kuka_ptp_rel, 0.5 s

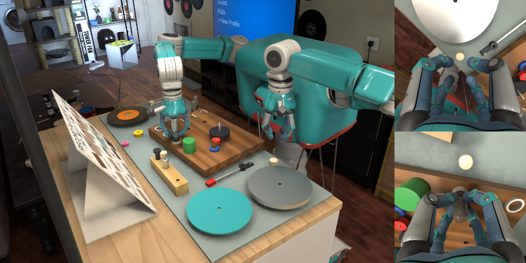R joints 106 29 -77 77 -79 91 8, 506 -23 75, 2 1 -100, -47 -88 -2, 15, tips 0 -14 123, 14 0 123, 0 15 123, -15 0 122. L joints 100 80 -60 133 -62 95 84, 325 240 137, 0 -1 -100, 100 9 0, 31, tips 0 23 123, 22 0 123, 0 -22 123, -23 0 123. Torso joints 274. Base. Camera 883 797 584, -42 -76 -49, -86 52 -6

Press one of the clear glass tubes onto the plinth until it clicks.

R: PTP_REL {A1 -1.16, A2 -0.08, A3 -0.61, A4 0.55, A5 -0.85, A6 -1.11, A7 0.16}
R: GRIP(0.0)
R: SET_thumb({thumb_x 0.0, thumb_y 12.2, thumb_z -12.1})
R: SET_index({index_x -15.2, index_y 0.0, index_z -19.1})
R: SET_middle({middle_x 0.0, middle_y -16.3, middle_z -20.2})
R: SET_ring({ring_x 16.1, ring_y 0.0, ring_z -18.1})
L: PTP_REL {A1 -0.05, A2 -0.07, A3 -0.05, A4 -0.20, A5 -0.07, A6 0.05, A7 -0.14}
L: GRIP(32.0)
